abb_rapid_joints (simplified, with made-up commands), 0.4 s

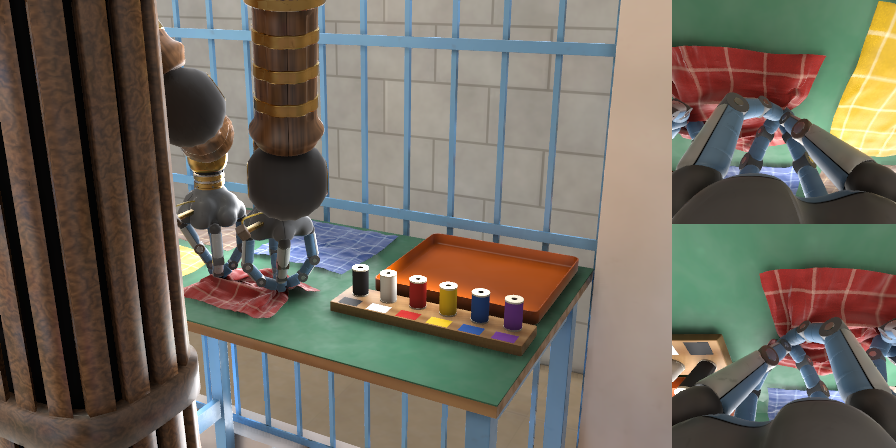R joints -48 5 10 84 -1 -89 -7, 465 72 13, 0 0 -100, 70 71 0, 0, tips 0 5 176, 15 2 169, 0 23 178, -17 1 169. L joints -83 39 125 100 -31 -77 -86, 461 231 13, 0 0 -100, -72 70 0, 0, tips 0 1 180, 15 0 168, 7 -11 174, -10 -11 182. Torso joints 628. Base. Camera -643 -751 618, 80 50 -33, 52 -85 -2
T_ROB_R: MoveAbsJ [-48.0,5.2,9.6,84.1,-0.9,-89.0,-7.2], v10, fine, tool0;
T_ROB_R: g_MoveTo 0.0;
T_ROB_R: Set_thumb [0.0,5.4,176.3];
T_ROB_R: Set_index [15.2,1.6,168.6];
T_ROB_R: Set_middle [-0.5,23.3,177.7];
T_ROB_R: Set_ring [-17.0,1.1,168.7];
T_ROB_L: MoveAbsJ [-82.9,38.8,125.0,100.0,-31.5,-77.0,-85.7], v10, fine, tool0;
T_ROB_L: g_MoveTo 0.0;
T_ROB_L: Set_thumb [0.0,1.0,179.6];
T_ROB_L: Set_index [15.3,-0.3,168.4];
T_ROB_L: Set_middle [6.7,-10.8,174.2];
T_ROB_L: Set_ring [-9.7,-10.9,182.3];
Set_torso [627.6];
Set_base [0.0,0.0,0.0];

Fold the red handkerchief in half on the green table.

T_ROB_R: MoveAbsJ [-47.9,5.0,9.4,87.7,-0.9,-92.6,-7.1], v80, fine, tool0;
T_ROB_R: Set_thumb [0.0,25.0,162.7];
T_ROB_R: Set_index [5.4,0.3,163.1];
T_ROB_R: Set_middle [-0.5,-8.6,157.0];
T_ROB_R: Set_ring [-7.9,0.2,164.2];
T_ROB_L: MoveAbsJ [-83.4,39.8,124.5,103.6,-32.2,-79.9,-86.5], v80, fine, tool0;
T_ROB_L: g_MoveTo 0.3;
T_ROB_L: Set_thumb [0.0,-26.0,161.6];
T_ROB_L: Set_index [8.1,-0.1,163.8];
T_ROB_L: Set_middle [-0.4,13.7,156.2];
T_ROB_L: Set_ring [34.2,0.1,150.3];
Set_base [-0.1,0.1,0.0];
